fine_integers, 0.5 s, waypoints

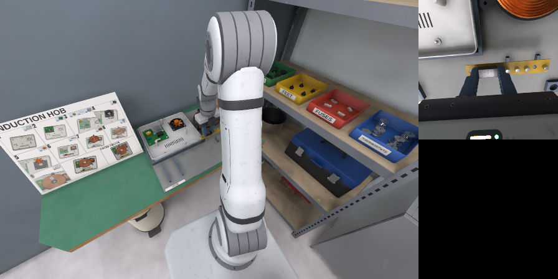R 500 -106 81, -1 -1 -100, 14 -99 0, 33. Base. Camera -5 118 648, 61 -27 -75, -41 -91 0
49964,-10616,8131,31291,2214,-148,3286,0,0,0

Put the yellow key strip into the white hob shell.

52086,5720,8062,31345,2233,-167,2124,3,-1,0
